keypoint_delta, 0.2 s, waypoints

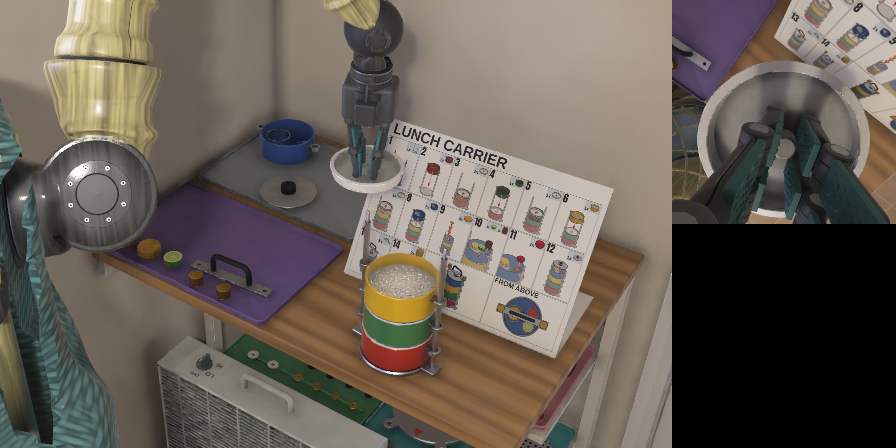R 68 811 1295, 0 100 2, 98 0 -20, 13. Base. Camera 1985, 1 59 81, 100 -2 0

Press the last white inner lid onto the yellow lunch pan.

R533495447515500498486500494 B500500500
